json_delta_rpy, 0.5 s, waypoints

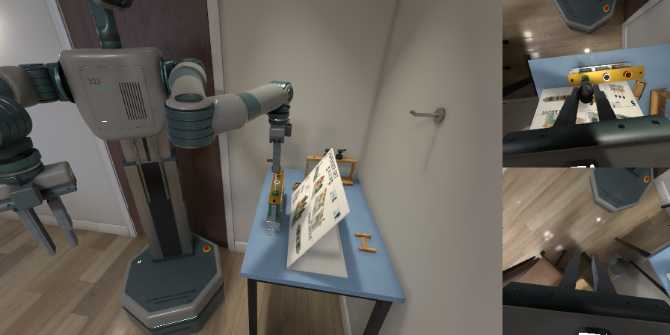R 582 -58 1066, 0 0 -100, -36 93 1, 26. L 302 506 1022, 0 0 -100, -93 38 1, 32. Base. Camera 1012 246 1431, -85 20 -48, 23 97 -1

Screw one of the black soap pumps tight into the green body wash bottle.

{"left": {"position": {"x": -0.2, "y": -0.5, "z": -75.6}, "rotation": {"roll": -0.1, "pitch": -0.4, "yaw": 0.0}, "grip": 0.17}}
